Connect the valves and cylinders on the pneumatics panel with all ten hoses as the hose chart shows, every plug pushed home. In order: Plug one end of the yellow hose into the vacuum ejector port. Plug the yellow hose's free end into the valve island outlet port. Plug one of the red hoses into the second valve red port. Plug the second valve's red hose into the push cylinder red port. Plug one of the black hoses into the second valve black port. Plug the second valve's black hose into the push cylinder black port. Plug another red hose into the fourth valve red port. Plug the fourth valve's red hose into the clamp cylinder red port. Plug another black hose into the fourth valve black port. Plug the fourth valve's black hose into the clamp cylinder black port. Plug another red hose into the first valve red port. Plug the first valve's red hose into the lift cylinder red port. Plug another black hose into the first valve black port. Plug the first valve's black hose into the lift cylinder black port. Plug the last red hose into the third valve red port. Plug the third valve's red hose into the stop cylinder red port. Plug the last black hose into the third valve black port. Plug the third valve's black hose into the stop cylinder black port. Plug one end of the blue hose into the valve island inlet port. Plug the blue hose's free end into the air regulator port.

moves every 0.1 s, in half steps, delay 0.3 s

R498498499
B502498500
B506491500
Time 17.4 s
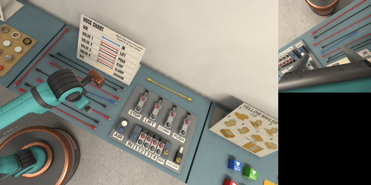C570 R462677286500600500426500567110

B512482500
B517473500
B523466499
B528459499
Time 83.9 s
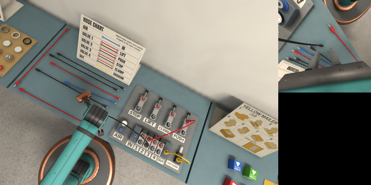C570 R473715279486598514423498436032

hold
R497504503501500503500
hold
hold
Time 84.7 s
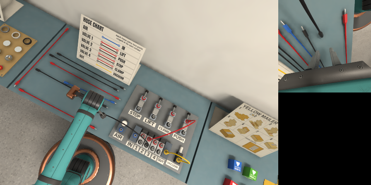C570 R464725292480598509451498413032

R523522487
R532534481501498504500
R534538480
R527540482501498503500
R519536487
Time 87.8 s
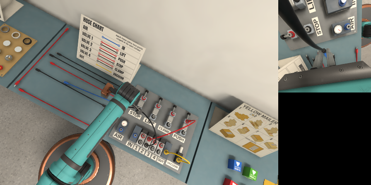C570 R521707291505600496453499412013

R632500457484498465500
R631504455484498465500
R633506456485498468500
R631504453487498470500
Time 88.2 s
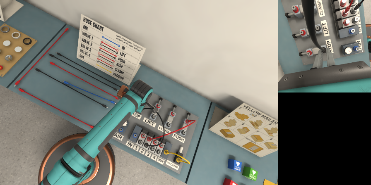C570 R543706288523597487454499411013

R629504448487498475500
R627504441491498482500
R627502435496498488500
R626502430
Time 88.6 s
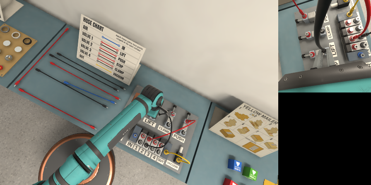C570 R570707279543588479455500411013

R623504429
R612514434
R597524444
R568532459
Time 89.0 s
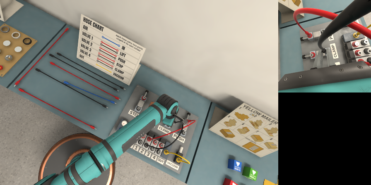C570 R591708269548584477456500410013

R540534475
R516524489
hold
R498500499
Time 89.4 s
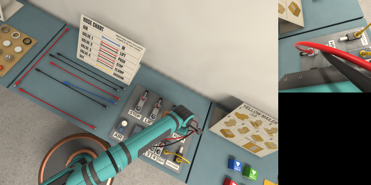C570 R610712258548584477456501410013

hold
hold
hold
hold
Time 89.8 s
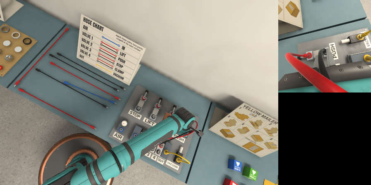C570 R612715257549584476456500410013

R497496501
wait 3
R498508499
R496520499498500499500
R498528499
R497524501
R498518499
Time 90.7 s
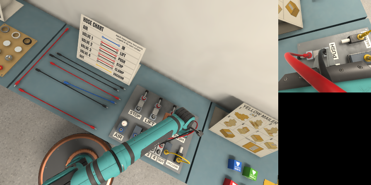C570 R612717257549584476456500410013

R496510499
R496506499
hold
hold
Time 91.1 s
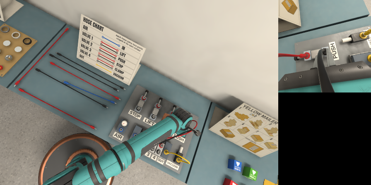C570 R612721257549584476456500410013

hold
R498510499501500503500
R498516499501500504500
R498522499503500505500
R498524499
hold
